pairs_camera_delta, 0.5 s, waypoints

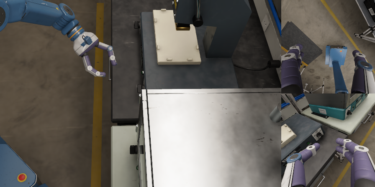R -120 -92 1190, 65 73 22, -68 68 -26, 41, tips 0 -30 145, 12 28 146, -12 28 146. L -517 -463 1311, -6 54 84, 74 59 -33, 126, tips 0 75 145, 12 -74 147, -12 -74 147. Camera 2000, 5 -54 -84

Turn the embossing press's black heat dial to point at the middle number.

R: position x=+23 y=+25 z=+15 rotation rx=-23.0 ry=-10.2 rz=-20.4 grip=+3 thumb thumb_x=+0 thumb_y=-2 thumb_z=+0 index index_x=+0 index_y=+2 index_z=+0 middle middle_x=+0 middle_y=+2 middle_z=+0 | L: position x=+0 y=+0 z=+0 rotation rx=+0.1 ry=+0.1 rz=+0.0
